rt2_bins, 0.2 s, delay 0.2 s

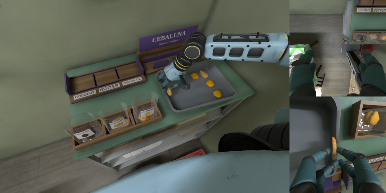R 428 -234 936, 13 25 -96, -1 97 25, 6, tips 19 -19 130, 19 3 130, -19 7 130, -19 -4 131. L 329 319 1221, 0 0 -100, 0 -100 0, 112, tips 19 66 131, 19 -66 131, -19 -66 131, -19 66 131. Base. Head -20 57. Camera 118 -24 1416, 51 -18 -84, -34 -94 0

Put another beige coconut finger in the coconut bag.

0 128 128 128 128 128 128 255 128 128 128 128 128 128 128 128 128 128 128 128 128 128 128 128 128 128 0 128 128 128 128 128 128 128 128 128 128 128 128 128 128 128 128 128
